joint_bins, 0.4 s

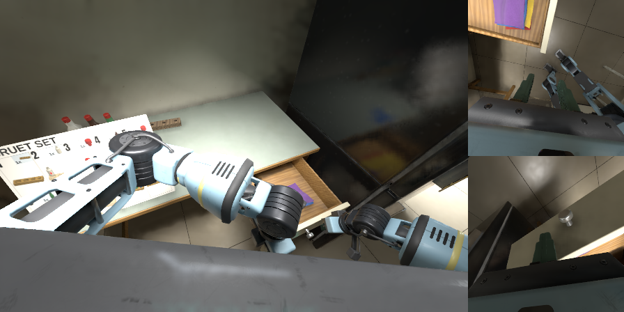R joints 42 62 -67 107 -131 52 42, 369 -317 735, 21 15 -96, -14 98 13, 0. L joints 87 1 -98 111 71 -88 49, 258 -68 896, -1 -1 -100, -88 -47 2, 47. Torso joints 487. Base. Head 5 50. Camera 130 7 1405, 64 6 -77, 9 -100 0

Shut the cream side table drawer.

134 124 113 112 133 105 85 1 134 130 131 133 135 125 129 115 128 128 128 128 128 128
